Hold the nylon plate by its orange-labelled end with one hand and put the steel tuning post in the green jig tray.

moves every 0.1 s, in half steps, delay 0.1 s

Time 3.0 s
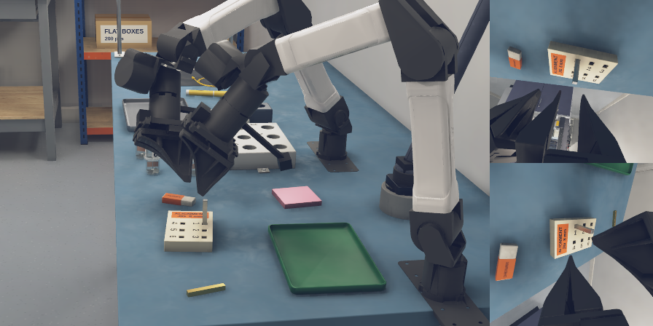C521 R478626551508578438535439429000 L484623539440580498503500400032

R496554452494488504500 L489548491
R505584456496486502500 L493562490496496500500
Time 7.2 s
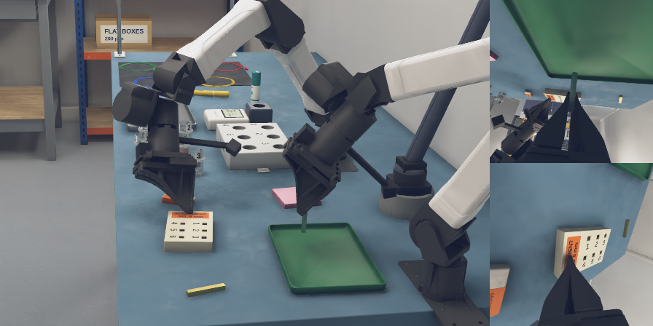C521 R480640547512578439539440430000 L528630528440580507488500401007

L502538498500496502500
L496526500
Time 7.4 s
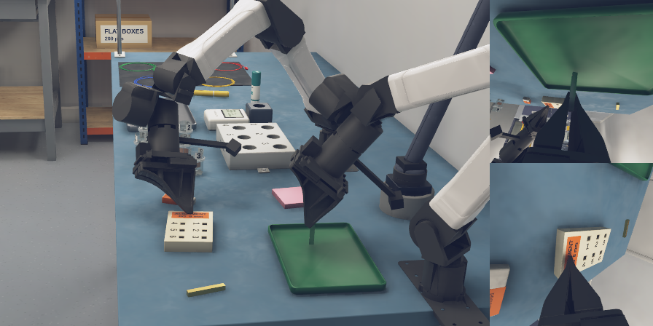C521 R480640547512578439539440430000 L530634527441581506489500401007

hold
hold
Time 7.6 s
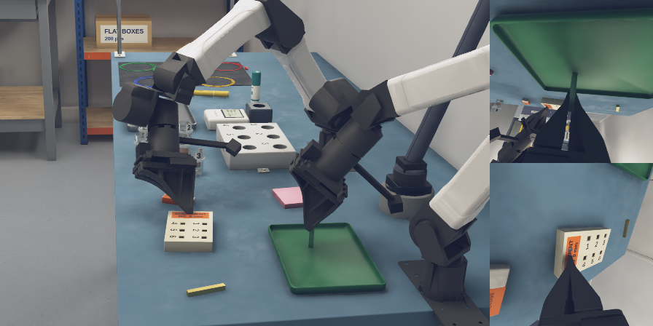C521 R480640547512578439539440430000 L529634528440580507489500401007

hold
R521592534526496494500 L508518493496498496533
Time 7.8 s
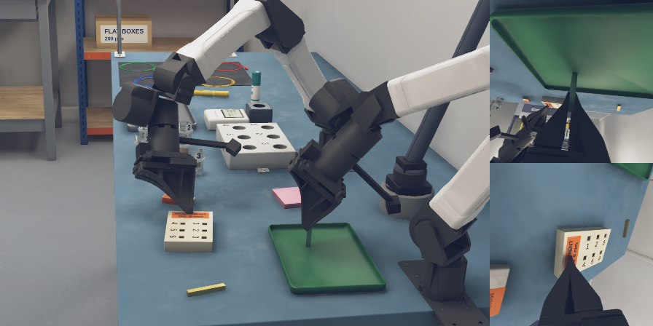C521 R480640547512578439539440430000 L528634528439579507489501401007

R516568521518496495500
R511526507508496497500 L508518493
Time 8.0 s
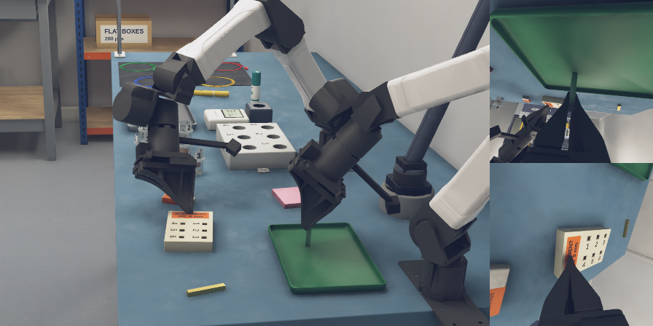C521 R480640547512578439539440430000 L529634528439579507489501401022

R504482496500496500500 L506514496
R504452494496496502500
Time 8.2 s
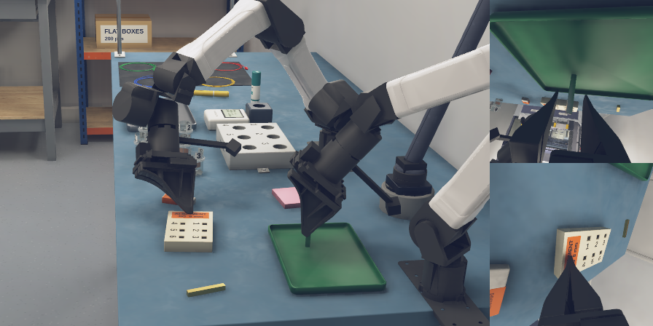C521 R480639547512578439539439431000 L529635528440580506490500401040

R502430494
R502426494496496504500
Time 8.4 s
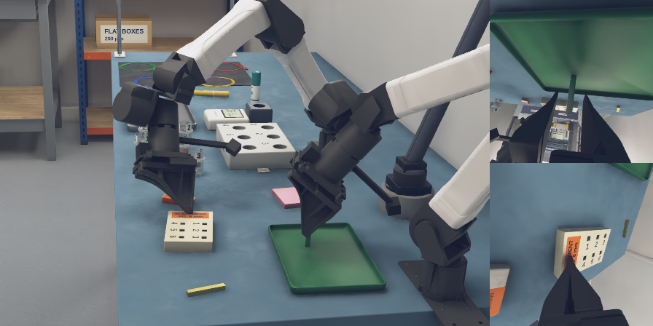C521 R480639547513578439539439431000 L529635528440580506490500401040

hold
hold
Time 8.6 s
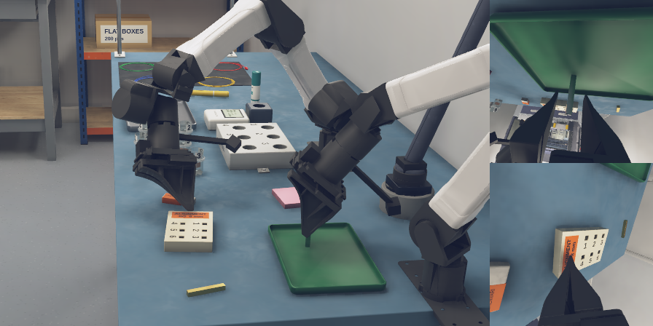C521 R479636547513578439539439431000 L529635528440580506490500401040

hold
hold
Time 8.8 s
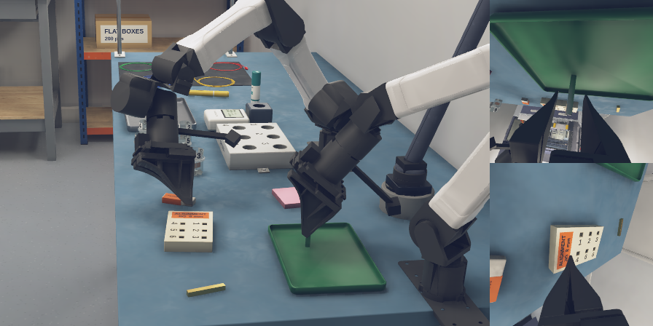C521 R479634547513578438540439431000 L529635528440580506490500401040

R505440512500498500540 L523480484494498494535
R506412528500498496540 L540448475489496493500
